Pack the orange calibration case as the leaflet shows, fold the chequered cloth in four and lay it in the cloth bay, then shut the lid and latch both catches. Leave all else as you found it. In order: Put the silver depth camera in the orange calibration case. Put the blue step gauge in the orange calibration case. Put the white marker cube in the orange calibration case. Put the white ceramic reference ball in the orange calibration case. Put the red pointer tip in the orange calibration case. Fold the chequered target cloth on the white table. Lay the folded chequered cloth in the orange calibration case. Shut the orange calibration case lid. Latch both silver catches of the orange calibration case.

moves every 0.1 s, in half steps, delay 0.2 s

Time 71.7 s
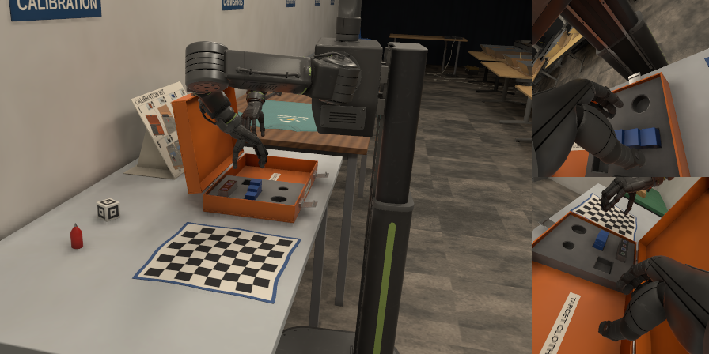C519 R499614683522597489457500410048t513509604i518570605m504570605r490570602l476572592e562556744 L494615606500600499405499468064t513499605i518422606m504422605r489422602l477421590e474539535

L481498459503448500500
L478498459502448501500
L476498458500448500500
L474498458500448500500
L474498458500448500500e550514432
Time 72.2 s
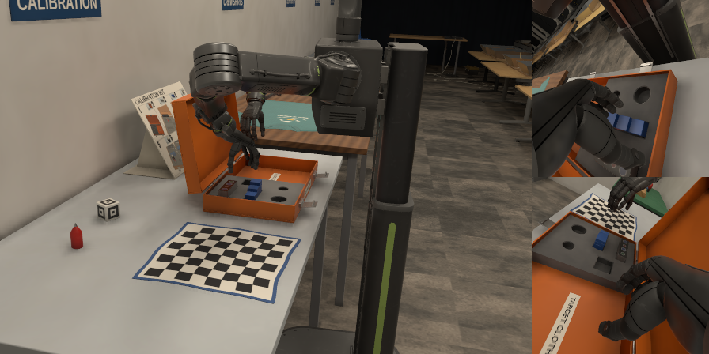C519 R499614683522597489457500410048t513509604i518570605m504570605r490570602l476572592e561556744 L489615598500600500422500438064t513499605i518422606m504422605r489422602l477421590e482539521

L471498459500448500500e553518432
L471498459500448500500e556526434
R503498502 L470500456500446500500e558520438
R506500519500506500500 L470500456500448500500e555518449
R510500544500514500500 L469500457500448500500
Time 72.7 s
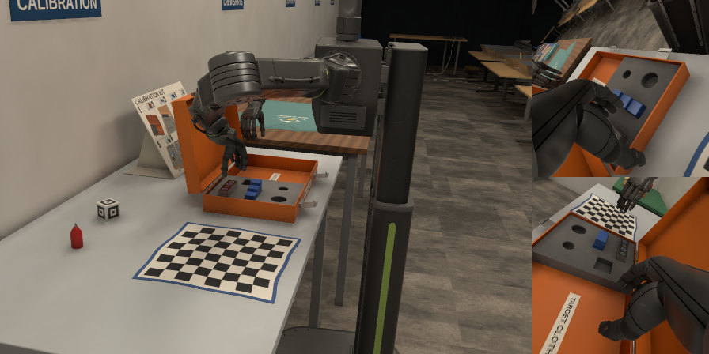C519 R499614683522597489457500410048t513509604i518570605m504570605r490570602l476572592e561556744 L484615590500600500449500414064t513499605i518422606m504422605r489422602l477421590e492542508

R518502580500524500500 L468500459500448500500e552514456
R523502614500534500500e542382494 L465498459500448500500e553518462
R525504638500540500500 L460500460499448502500
R524504649501544498500 L454500461499448502500
R509504653501542498500 L447498464499448502500
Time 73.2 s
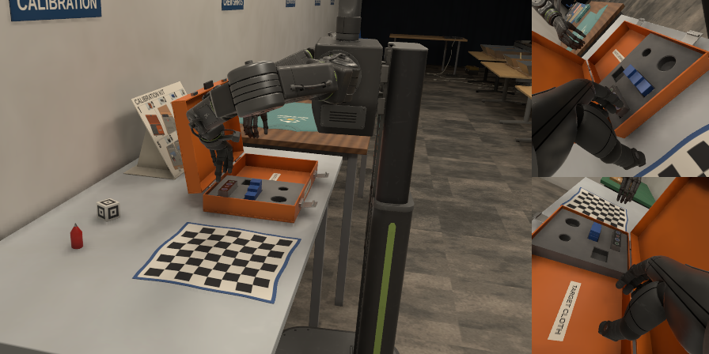C519 R502615698521597485443499418048t513509604i518570605m504570605r490570602l476572592e568539743 L477615582501600500482500402064t513499605i518422606m504422605r489422602l477421590e502545499

R491506650501538498500 L442498464500448500500
R458508638500530500500 L437500464500448500500
R428508621500522500500 L435500464500446500500
R398512594 L435500464500448500500
R381518567 L433498466499448502500
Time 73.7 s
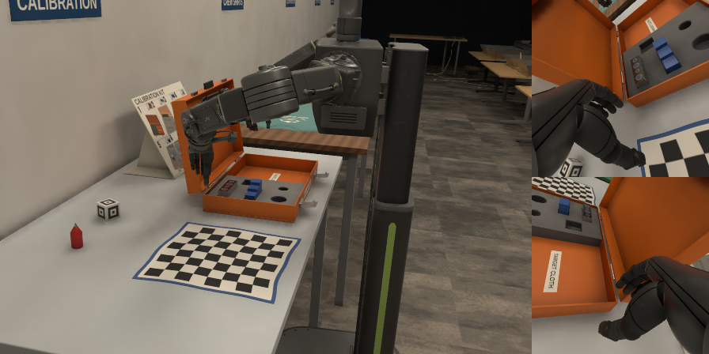C519 R498616726517597480425499434048t513509604i518570605m504570605r490570602l476572592e570537743 L465615575501600500517500401064t513499605i518422606m504422605r489422602l477421590e507546496

R376526530 L428498469499448502500
R378532497503502500500 L417500478499448502500
R385536465 L398500494500450503500
R394538444 L381500514502454501500
R411534439 L368500534500460503500
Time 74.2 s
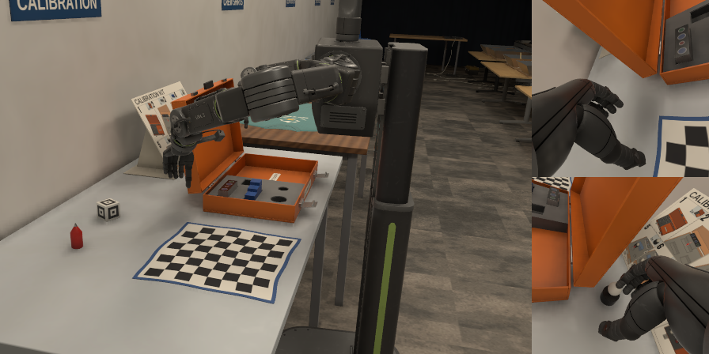C519 R476621733517596479423499436048t513509604i518570605m504570605r490570602l476572592e555563742 L450615571501600500550499413064t513499605i518422606m504422605r489422602l477421590e505545497

R429528445 L362502550499468502500
R454518461 L362500560500474503500
L363500565500476503500e402506606
L364500566500478503500e409512614
L369504567500478503500e417518620
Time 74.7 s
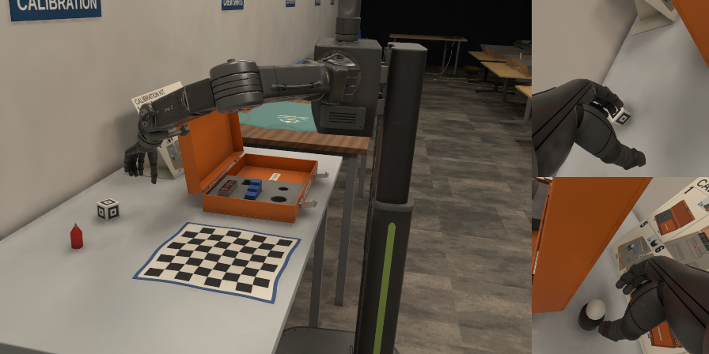C519 R462626725517597480423500436048t513509604i518570605m504570605r490570602l476572592e544573738 L423616579501600500568499427064t513499605i518422606m504422605r489422602l477421590e488545512

L382526559500480503500e431534618
L400550551500484503500
L433566533
L466568519
L490550507
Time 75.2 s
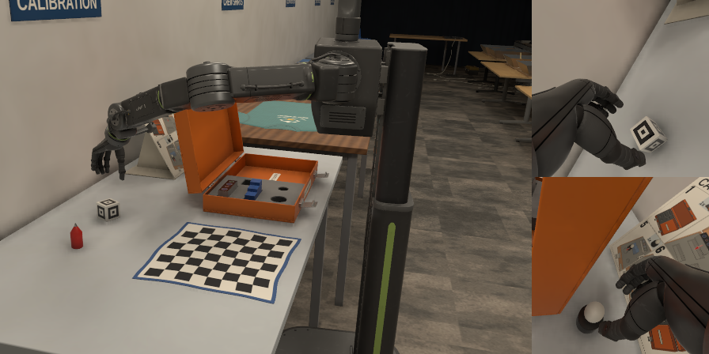C519 R462626724516597480423500436048t513509604i518570605m504570605r490570602l476572592e544573738 L401622590502600500577499436064t513499605i518422606m504422605r489422602l477421590e475551533

L499528502
hold
L503502500499498502500
hold
hold
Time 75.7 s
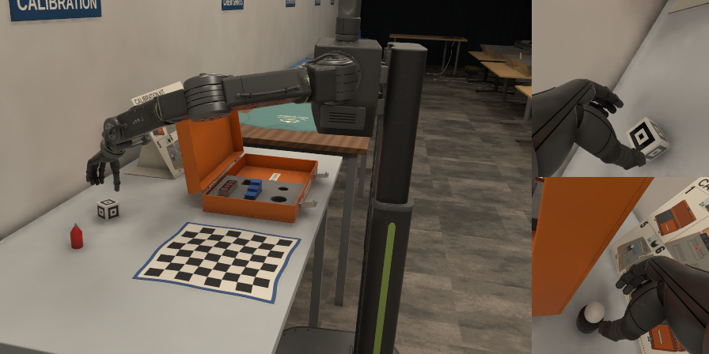C519 R462626724516597480423500436048t513509604i518570605m504570605r490570602l476572592e544573738 L399628591500600500577500436064t513499605i518422606m504422605r489422602l477421590e474556537

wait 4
L501498498
hold
hold
hold
R505516494t500502500i500498500m500499500r500498500l500498500 L502516497t500498500i500502500m500502500r500502500l500501501
R508536489t500506500 L502536497t500496500m500501500
R513558482t500502500l500499500 L503560500t500498500i500501500m500502500
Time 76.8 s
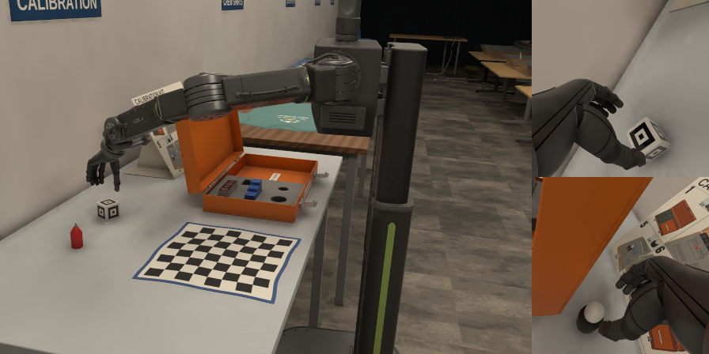C519 R462626724516597480423500436048t513509604i518570605m504570605r490570602l476572592e544573738 L399628591500600500578500437064t513499605i518422606m504422605r489422602l477421590e474556537

R514570481t500505500i500498500m500499500r500494500l500495500 L503574500502500501500t500496500i500502500m500502500r500505500l500504501
R514568481t500501500i500498500m500498500r500498500l500499500 L503572500t500490500i500505500m500504500r500506500l500505501
R512558484t500507500i500493500m500493500r500493500l500494500 L503560500t500496500i500504500m500505500r500504500l500507501
R510538490t500511500i500488500m500489500r500490500l500491500 L504540498t500493500i500508500m500509500r500507500l500505500
Ri500488500m500489500r500488500l500490500 Li500510500m500511500r500505500l500505500
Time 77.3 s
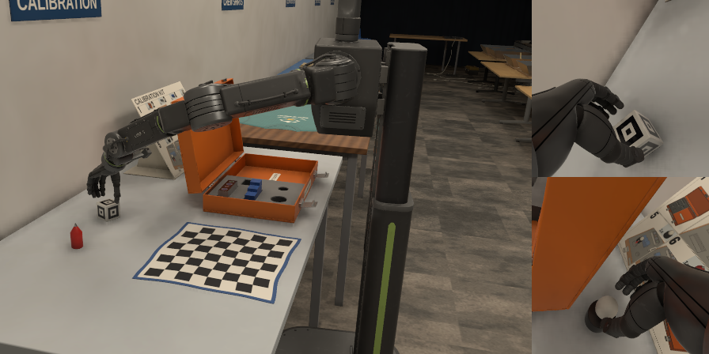C519 R464638721517597480423500436041t513514604i518567605m504568605r490566602l476568592e544578736 L399640591500600500578500437052t513491605i518427606m504426605r489428602l477427592e474565541

Rt500503500i500494500m500491500r500495500l500491499 Li500504500m500505500r500505500l500504500
Rt500497500i500500499m500496501r500496500 Lt500501500m499500500r500506500l500505500
Rt500504499i500496499m500501500r500496500l501495500 Lt500492499i500502499m500500499
Rt501512497i500494498m500501499 Lt501485498i500507499m500503499r500502500
Rt501518495i499490498m500498498 Lt501481497i499509499m500505499r500503499
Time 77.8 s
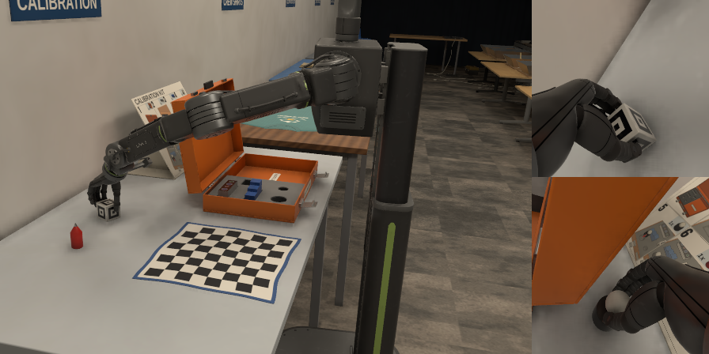C519 R465641721516597480423500436024t513519605i518557605m504556606r490555602l476555591e544579735 L399644591500600500578500437044t513490605i518433606m503433605r489435602l477435592e474567542

R501496498t501515496 L501496498r500504499
R499480502t501510498i499491498 L501480498t500482497i500511499m500506500l500502500e498484499
R495458506t501509498 L501458498e497468490
R494424515 L504420498e494444478
R499400524 L507392498t500481497m500505499e499426467
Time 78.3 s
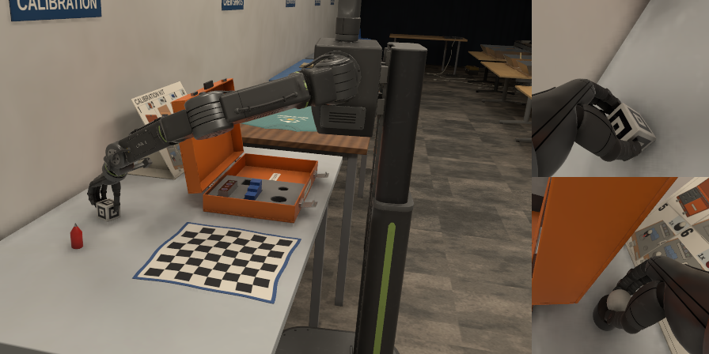C519 R464640721517597480423500436020t513523604i517556605m503557605r490551602l477553592e544578736 L399643591500600500578500437041t514488605i518434605m503434605r489435602l477437592e474565541

R524396542t502512497 L517372490e503416455
R556408556t502514496i500490497m500497499 L535372483500498500500e513408442
R587428564t502515495i500489497m500496499 L567396470500494500500e529416424
R609444558 L598430458500490500500e544428410
R624456534t502516496i499488497m500495499r500499500l500499500 L620462449501488498500e557448403
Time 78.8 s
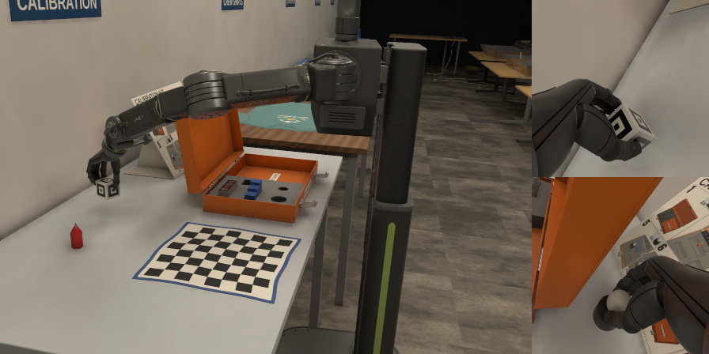C519 R468624728516597480423500436020t513523604i518556605m503557605r490551602l477553592e551568741 L401622590499600500578501437041t514488605i518434606m503435605r489435602l477438592e475548531

R631466505 L630480445501488498500e569464399
R631474470 L632492443501488498500
R626482444500504497500 L628496445501488498500
R616486424500512497500e557366477 L622498449501488498500t499481496
R603492414500522497500e562402474 L618496451501488498500
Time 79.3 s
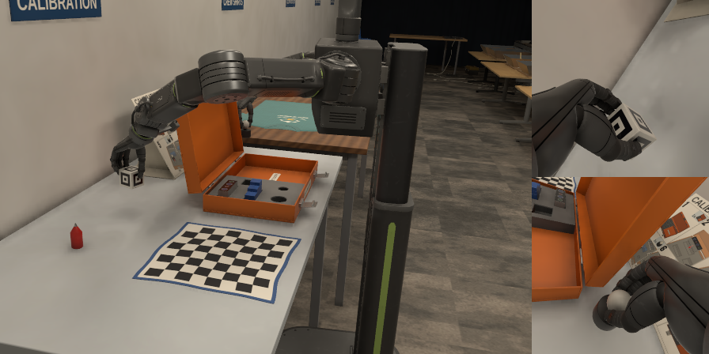C519 R491616732516597481423499436019t513524604i518555606m503556605r490550602l477552592e567540743 L423616580499600500583501444041t514488605i518434606m503435605r489435602l477438592e488542512

R581494413498532499500e562432474 L614496453500488497500
R561496418497538500500e555456476 L612496453500490497500
R540496422497540500500e540468480 L597498460500492497500
R528498429498540499500e525470483 L578498468501494498500
R521498431498540499500e511468486 L550500480
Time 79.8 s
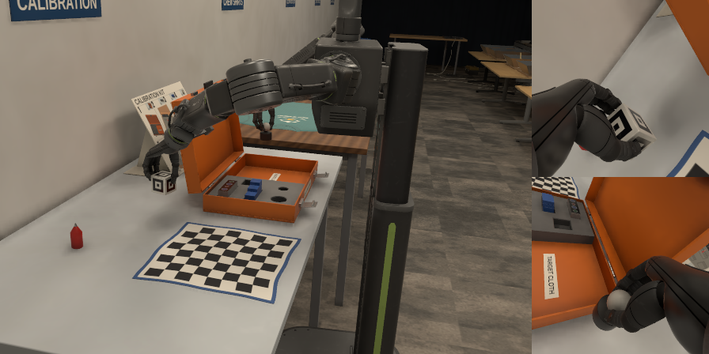C519 R508615716513597478414500450019t513524604i518555606m503556605r490550602l477552592e578525738 L445615571499600500587501450041t513488604i518434606m503435605r489435602l477438592e505545498

R517498436500540500500e495462486 L527500487
R514498443499534502500 L512500494498498499500
R512498454499528502500
R508498469 L503498500
hold
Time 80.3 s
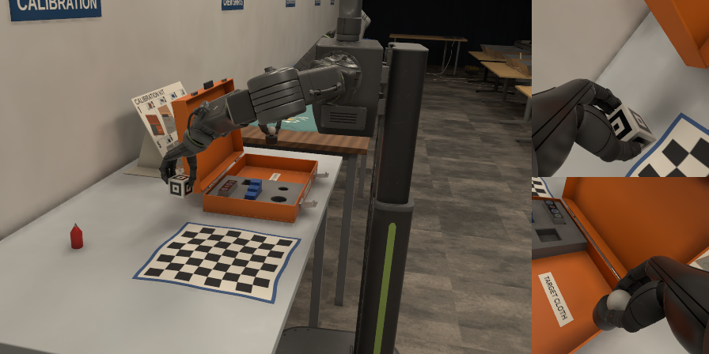C519 R511615704507597475403500474019t513524604i518555606m503556605r490550602l477552592e578518736 L453615567500600500588501452041t513488604i518434606m503435605r489435602l477438592e510546494

hold
Rt501515495i499487496
hold
hold
B499501497
B494506488
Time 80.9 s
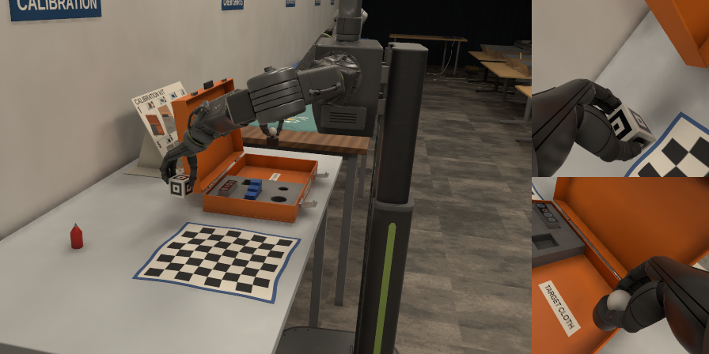C519 R512615701505597475402500479019t512524604i517555606m503556605r490550602l477552592e576516735 L453615567500600500588500453041t513488604i518434606m503435605r489435602l477438592e510546495

B487512475
B480519461
B475525448
Lt499481496i499510498m501506498r501503500 B470531437
B467536430
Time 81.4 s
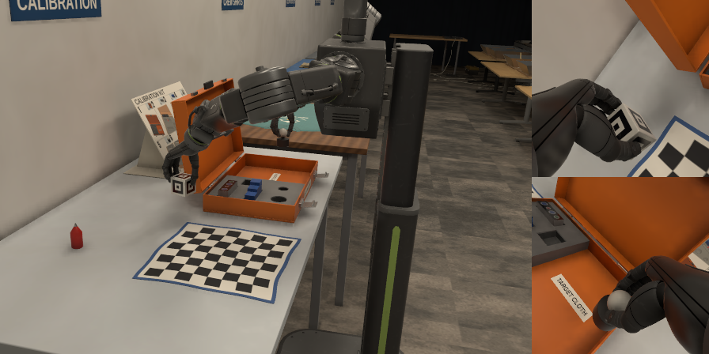C519 R527615699503597474401500489019t512524604i517555606m503556605r490550602l477552592e595516726 L456615572500600500583500444041t513488604i518434606m503435605r489435602l477438592e505546493

B464539424
B463540421
B463540420
B464539422
B465536427
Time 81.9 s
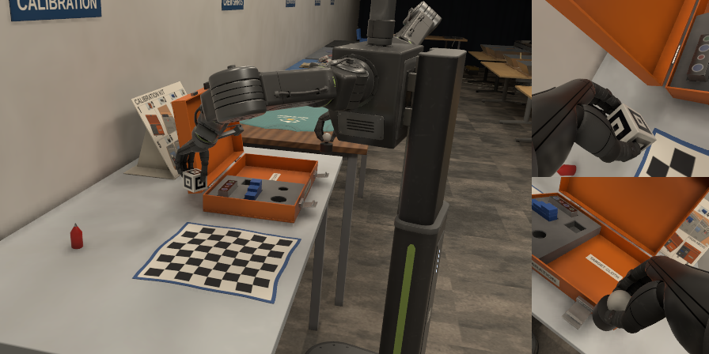C519 R566615684496597474401500516019t512524604i517555606m503556605r490550602l477552592e638516693 L463615581500600500565500424041t512488604i517435605m504435605r490435603l477438592e489546492

B469532435
R500498500 B473528444
B479522455
B485515468
B492508483
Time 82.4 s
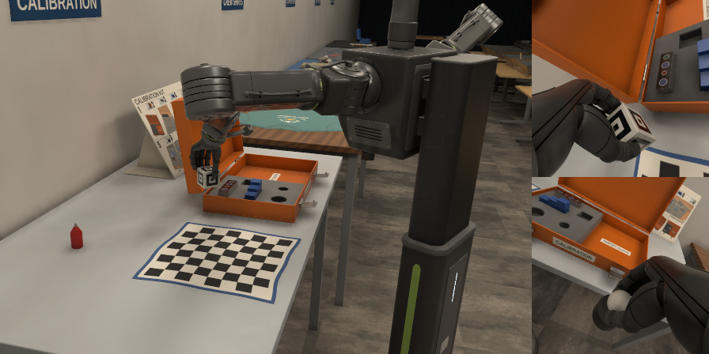C519 R593615664490597476407500537019t512524604i517555606m503556605r490550602l477552592e666516657 L470615586500600500546500411041t512488604i517435605m504435605r490435603l477438592e476546495

hold
hold
hold
hold
hold
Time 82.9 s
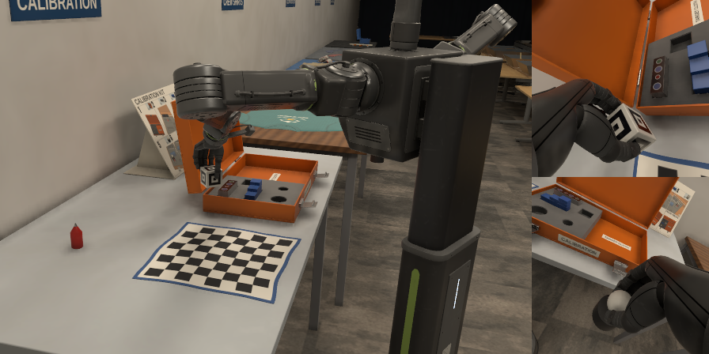C519 R596615662490597476408500540019t512524604i517555606m503556605r490550602l477552592e669516652 L471615588500600500544500410041t512488604i517435605m504435605r490435603l477438592e474546496

Lt501481497i500509499
hold
hold
R482498504500494500500 L514500511500506500500
R461498509500488500500 L532500524500512500500
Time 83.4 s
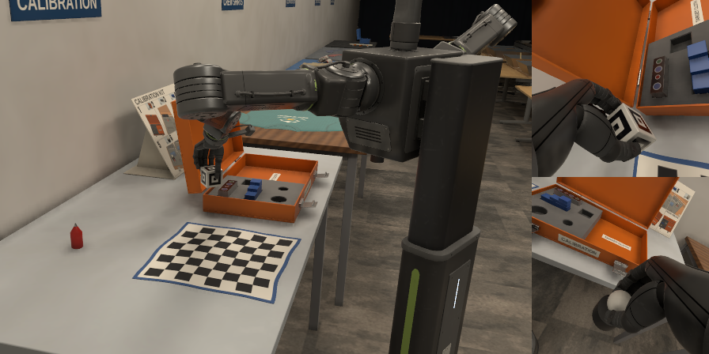C519 R596615662490597476408500540019t512524604i517555606m503556605r490550602l477552592e669516652 L471615588500600500544500410041t513488604i518435605m504435605r490435603l477438592e474546496

R427498511500476500500 L558500546500522500500
R398500510500468500500 L579500565500532500500
R380500498500462500500 L591500582500540500500e465484601
R371500482500458500500 L594500592500544500500
R376498463500458503500 L588502600501546498500
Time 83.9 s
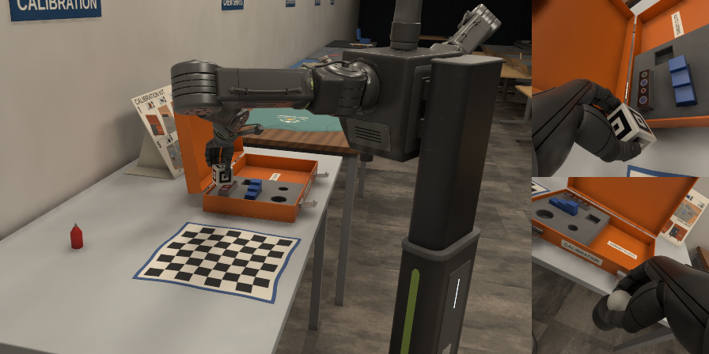C519 R583615664494597475403501526019t512524604i517555606m503556605r490550602l477552592e657517664 L481615597500600500530500405041t513488604i518435605m504435605r490435603l477438592e470545506

R386498446500460503500 L578500607501546498500
R398498430499462504500 L559500616501548498500
R409498421499464504500 L541500622500548497500e504468650
R425498423498468503500 L524504629501548496500e516462651
R443498436499476502500 L508510630502546497500e523478641
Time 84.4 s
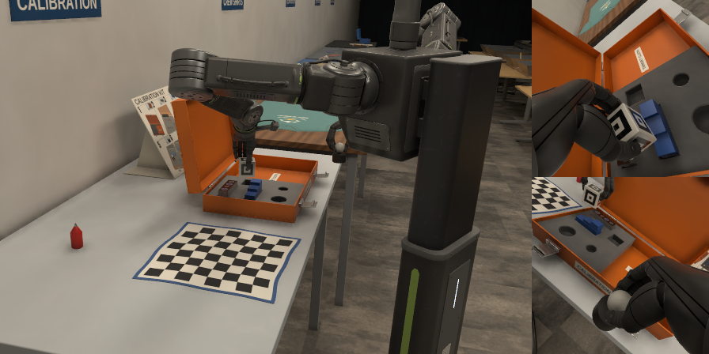C519 R562615655501597475400501499019t512524604i517555606m503556605r490550602l477552592e632517675 L495616618500600499499499400041t513488604i518435605m504435605r490435603l477438592e467541532

R466498455499484502500 L501528620504538498500e522520618
L497546602503528500500e522548598
L499558572503518500500e518558573
R499496494 L500558544e515550551
L499540522
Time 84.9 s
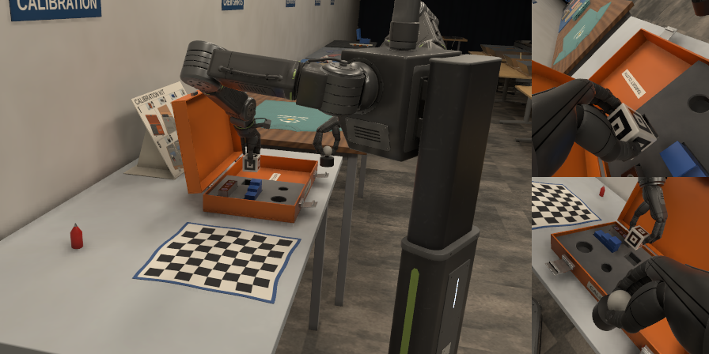C519 R554615647504597474401501488019t512524604i517555606m503556605r490550602l477552592e621517677 L497623640502600498474498403041t513488604i518435605m504435605r490435603l477438592e471543555

hold
L497508500
L498502499
hold
hold
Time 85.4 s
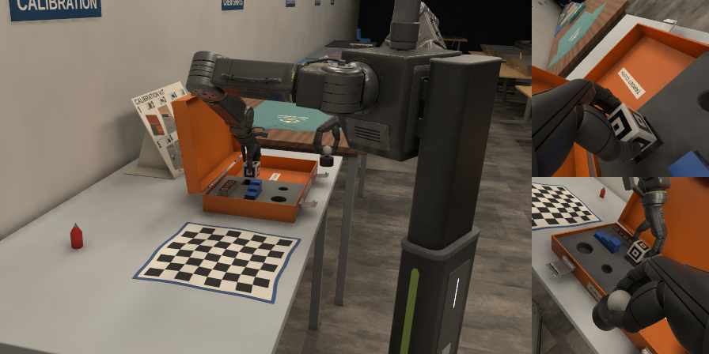C519 R554615647503597474401500488019t512524604i517555606m503556605r490550602l477552592e621517677 L496628643502600498473499404041t513488604i518435605m504435605r490435603l477438592e472547559

L500508497503500502500
L501518496505500504500
L502522494505500504500
L502522494
Ri500487495m501496499 L502520497
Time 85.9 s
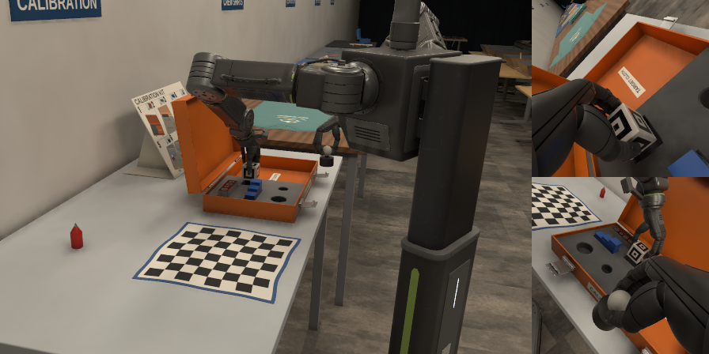C519 R554615647503597474401500488019t512524604i517555606m503556605r490550602l477552592e621517677 L496630643501600500473500404041t513488604i518435605m504435605r490435603l477438592e472548559

L502520497
L501522498
L500526497t501486498i500507499m499504499
L500526497t500495500i500502500m500501500r500501500
L502524497t500501500i500499500m500499500r500499500l500499500
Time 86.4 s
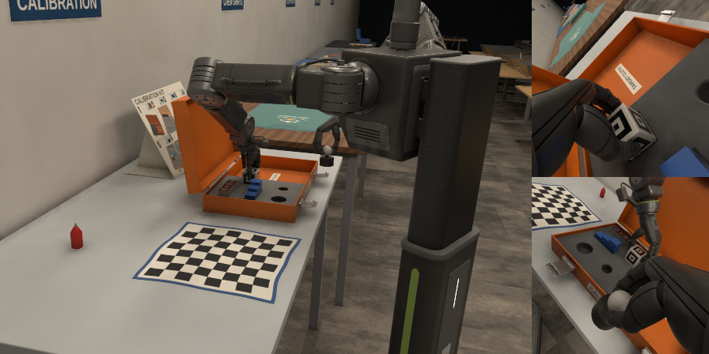C519 R554615647503597474401500488019t512523604i518554605m504556605r490550602l477552592e621517677 L496635643500600501473501404041t513488604i518435605m503435605r490435603l477438592e472551559

L502516497i500499500r500498500l500498500
Lt500501500i500498500m500498500r500497500l500497500e504502511
Lt500502500i500497500m500497500r500497500l500497500
Lt500505500i500494500m500494500r500493500l500493500
Lt500506500i500493500m500493500r500492500l500491500
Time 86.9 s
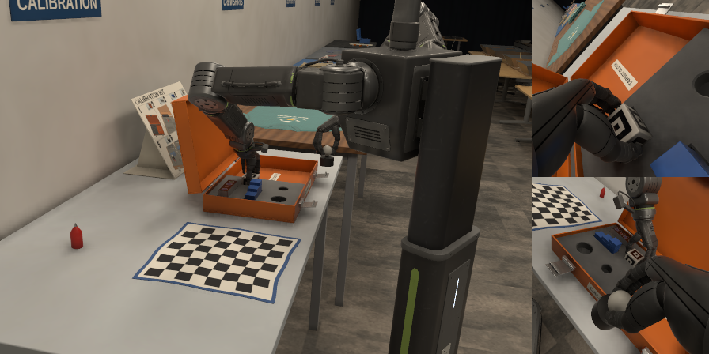C519 R554615647503597474401500488019t512523604i518554605m504556605r490550602l477552592e621516677 L496638643500600501473501404046t513491605i518432605m503432605r489432603l477435592e473553560

Rt503515496 L501496498i500495500
L501478498t499502500
L502462497
L502464497l500499500
L502476497
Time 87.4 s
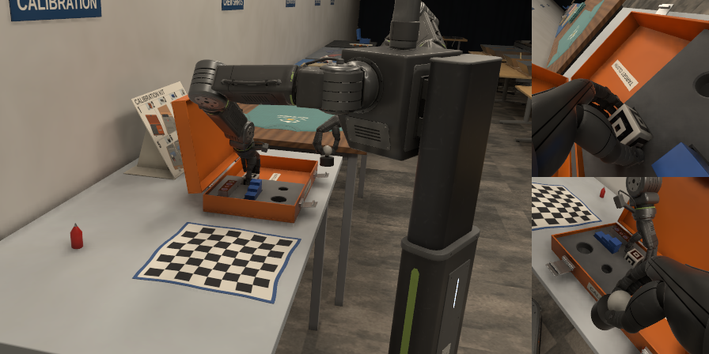C519 R554615647503597474401500488019t513523604i518554605m504556605r490550602l477552592e621516677 L496636643500600501473501404058t513496605i518425606m503426605r489425603l477426592e473551560

L502490497l500498499
Re506510502
Re510514503
Re521522505
Re542542511 Ll499497499
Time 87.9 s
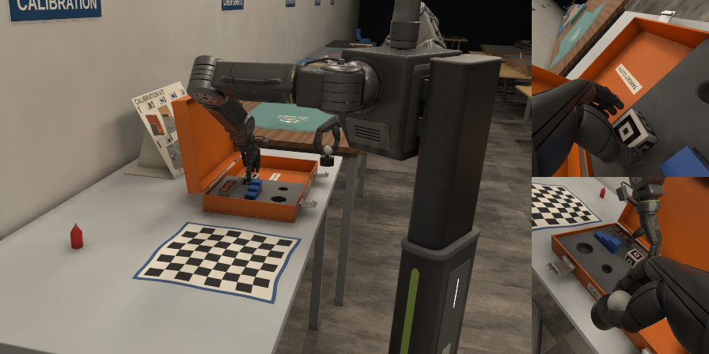C519 R554615647503596474401500488019t513523604i518554605m504556605r490550602l477552592e622517677 L496633643500600501473501404058t512496605i518425606m503426605r489425603l478426592e472550559

Re565574516
R508498503502504501500e585588513 L499482492500498500500t500495500i500504500m500505500r500504500l499503500
R523496517502510501500e593574502 L495444479500496500500l499503500
R547494534502520501500e607562482 L488422456500490500500i500504500m500505500r500504500l499502500
R574490555502530501500e655578455 L478428419500484500500t500499500i499500500m500501500r500504500l499499499
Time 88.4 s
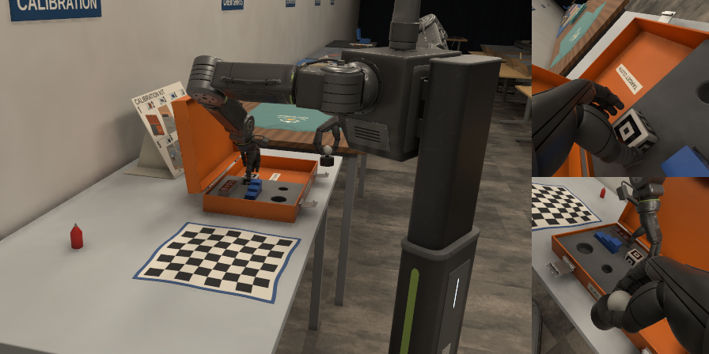C519 R555615648503597474401500489019t513523604i518554605m504556605r490550602l477552592e634528679 L496631642500600501474501404052t512493605i518428606m503429605r489427603l478430593e472548558

R589488561500538500500e690636421 L468452392500478500500t500494500i500503500m500502500l499498498
R588488555500540500500e690710384 L463476378500476500500t501500500i500500499m500501500l499497498
R575492540500538500500e643720374 L465490379500476500500t500493500i500504500m500502500
R534496511e567642423 L467498393498478499500t500501500i500501500m499500500l500499499
R494498481501512498500e502532491 L469502407498480499500m500499500
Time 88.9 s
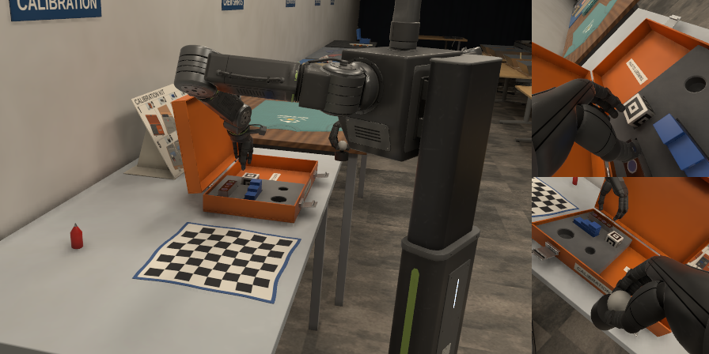C519 R570613659496597475401499513019t513523604i518554605m504556605r490550602l477552592e667557663 L490621624500600502486502401046t513489605i518431605m503432605r490431603l477429592e467543537

R464500461501500498500e466470539 L472502420498482499500m500499500
R451502452501496498500e453508540 L472502420498482499500
R436504435503492500500t503516496e437600518 L468500405498480499500e515516392
R419504418503488500500e408662504 L460498386498476499500e527522369
R402500403504482501500e374674502 L447498374497472500500e540524358
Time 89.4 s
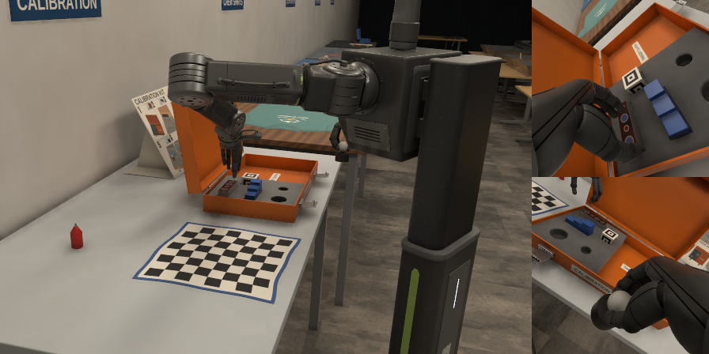C519 R565614653496597475401500516019t513523604i518554605m504556605r490550602l477552592e665565663 L484621608500600501500501400046t512490605i517432605m503431605r490431603l477430591e467545518

R392500398504480501500e350650504 L431500375497470500500e550524361
R389500398504480501500e343608511 L415502380497468500500
R390500399504482501500e340566518 L404502392500468500500
R394502402503482500500e341532524 L394500402500468500500
R396502401502482501500e341510524 L385498413500468500500
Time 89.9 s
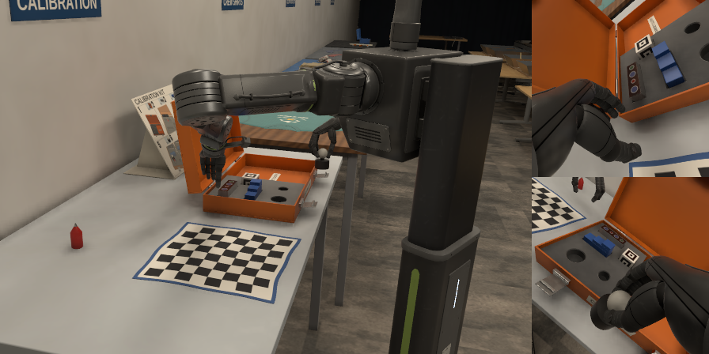C519 R545615635499597477400500505019t513523605i518554605m504556605r490550602l477552592e638593665 L470621584500600501519501402046t512490605i517432605m503431605r490431603l477430591e476549492

R396504401502482501500e342492522 L378498423500468500500
R398508402502482501500e346484513 L373500429499468502500
R404522412502484501500e363492493 L370498434499468502500
R417536424502486501500 L370498437499468502500
R445550447 L370496437499468502500
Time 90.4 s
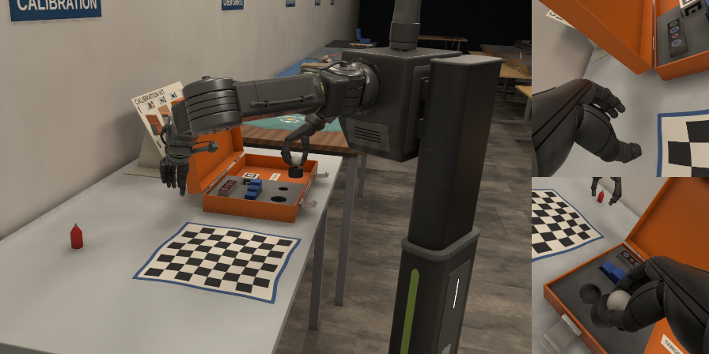C519 R524617616503598479400501492019t513523605i518554605m504556605r490550602l477552592e607593668 L446622569500600501540501408046t512490605i517432605m503431605r490431603l477430591e482550484

R471552469 L372496438499468502500
R491540488 L372496438499468502500
R500522497499500502500 L372496438499470502500
L369498438499470502500
L371500439500470503500
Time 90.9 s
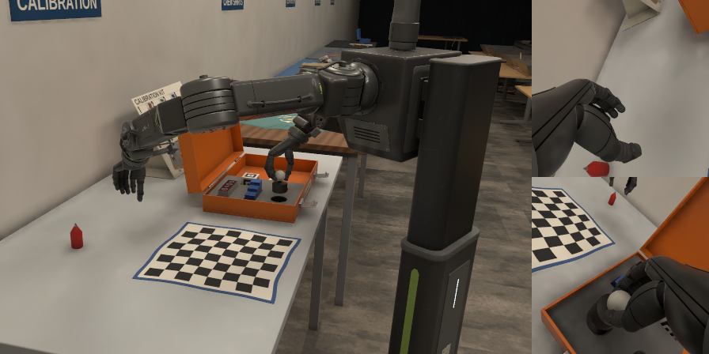C519 R517625609503598480401501488019t513523605i518554605m504556605r490550602l477552592e600597663 L420622557501600500558500419046t512490605i517432605m503431605r490431603l477430591e480549487

L375510440500472503500
L386522446500474503500
R504498501 L410534456498482503500
L439538472
L468530486
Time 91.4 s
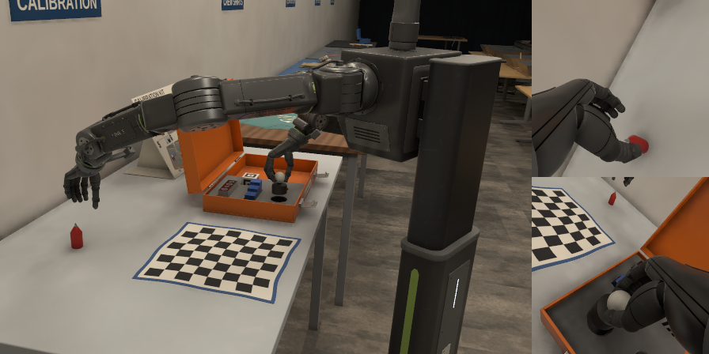C519 R517626609503598480401501488019t514523605i518554605m504556605r490550602l477552592e600597663 L397624546501600501572500430046t512490605i517432605m503431605r490431603l477430591e474552498

L486518495
hold
hold
hold
hold
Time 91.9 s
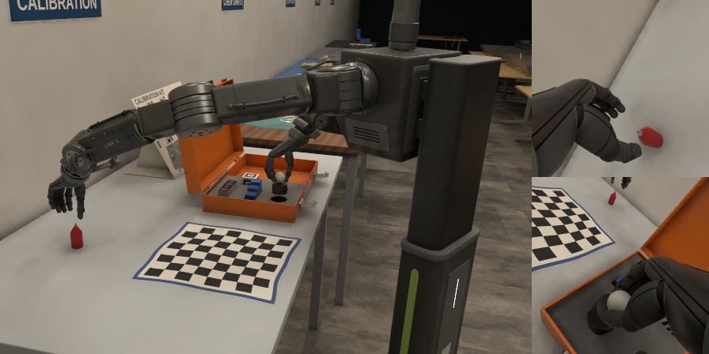C519 R517626609503598480401501488019t514523605i518554605m504556605r490550602l477552592e600597663 L392629544500600500573500432046t512490605i518432605m503431605r490431603l477430591e472556502

hold
hold
L506496502
R504500501 L505494504
Rt501516495i499488496
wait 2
L504498501
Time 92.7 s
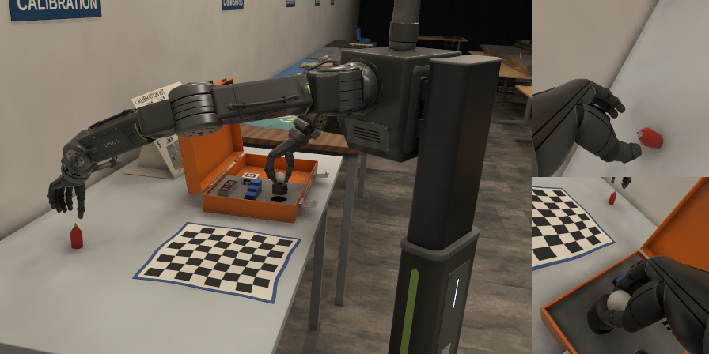C519 R517626609503598480401501488019t513523605i518554605m504556605r490550602l477552592e600597663 L392628544500600500573500432046t512490605i517432605m503431605r490431603l477430591e472555502

hold
Lt500499500i500501500m500501500l500501500
R503504500500500503500 L506508499t500497500r500502500l500502500e496500509
R503514500504498505500 L506526499t501491499i500505500m500502500
R503522500505498506500 L504548498t500497500i500502500m500501500
R503524500 L504568498500498500500t499500500l500502500
R503522500 L504570498t499497500i500504500m500506500r500506499l500507500
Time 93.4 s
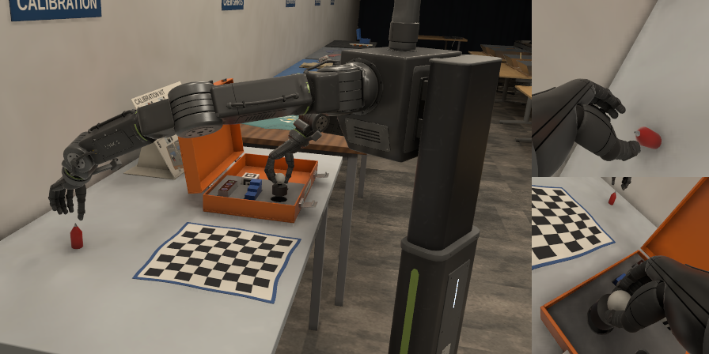C519 R517627609501598481401499488019t513523604i518554605m504556605r490550602l477552592e601598663 L392632544500600500573500432038t513484604i517435605m503433605r490433603l477431591e471556504

R503520500 L506564499t500491500i500510500m500511500r500512499l500512500
R503520500 L504546501t500489500i500512500m500512500r500512500l500511500
R503524500t502514496 L504528501t500498500i500502500m500501500r500505500l500504500
R503526500t501507498i500494498m500498499 Lt501493498i500503499m500500499r500503500l500502500
R503526500t500499500i500501500m500501500 Lt501486496i500506498m500501499
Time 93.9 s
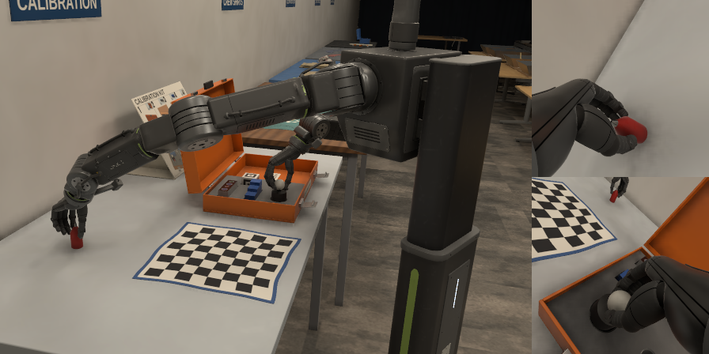C519 R517632609500598482401498487019t513523604i518554605m504556605r490550602l477552592e602599662 L392643544500600500573500432024t512479605i518443606m503443606r490445602l477443591e471564509

R503520500r500501500l500501500 Lt502483495i500509498m500504499
Rt500499500i500502500m500502500r500502500l500502500 Lt501484495i500510497m500505498
Rt500499500i500502500m500502500r500503500l500503500 Li499511497m500506499r500502500l500502500
Rt500497500i500503500m500504500r500504500l500504500
Rt500491500i500509500m500508500r500514500l500511500 L503484500
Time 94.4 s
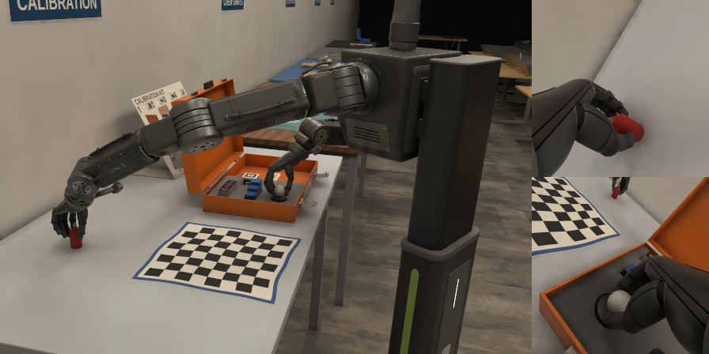C519 R517636609500598482401498487024t513521605i518557605m503558605r490552602l477554592e603601661 L392644544500600500573500432021t513476604i518443605m503442605r490446602l477444591e471565509

Rt500491500i500509500m500508500l500511500 L503464500m501505498
R503488500r500511500l500511500 L503428500
R503470500t500501500i499500500m500499500r500502500l500504500 L504394501
R504440508502504501500t500497500i500503500m500502500r500504500l500505500 L515372506500502500500e508422449
R506414522503510500500 L534366518501504498500e517424440
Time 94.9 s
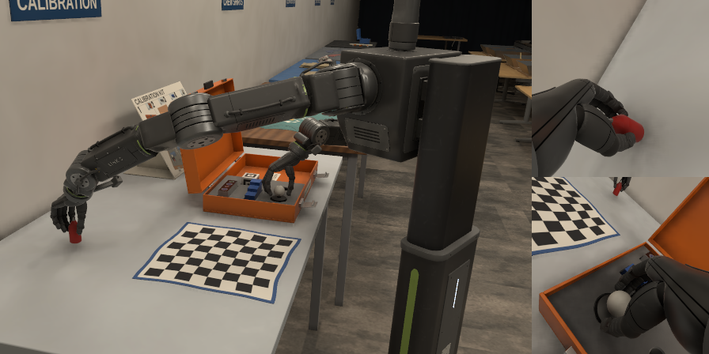C519 R517635609500598482401498488041t512512605i518566605m503566605r490566602l477567592e603600661 L392636544500600500573500432021t512476604i518443605m503442605r490448602l477446591e471559505

R507410548504520498500t500497500i500503500 L561388535501506498500e526438435
R511430576507530498500m500502500e510458537 L591424555501510498500e530458435
R515456598507540498500e524450545 L613458569500512500500e530476443
R516474609508544499500e533446547 L627480577500514500500
R517482615510548497500e536440546 L632490580500516500500
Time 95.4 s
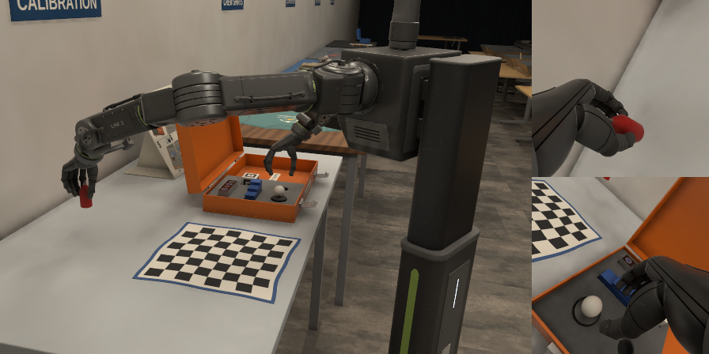C519 R518621619499599485400499501046t512510605i518568605m503569605r490569602l477570592e604593667 L403617551500600500570500429021t512476604i518443605m503442605r490448602l477446591e476548493

R517486615510548497500e533442539 L634496581501516498500
R517486612510546497500e530440537 L634498581501516498500
R516488606508544496500e526444532 L634498581501516498500
R516488603508542496500e521444528 L634498581501514498500
R515490598508542496500e517448525 L634496581501514498500
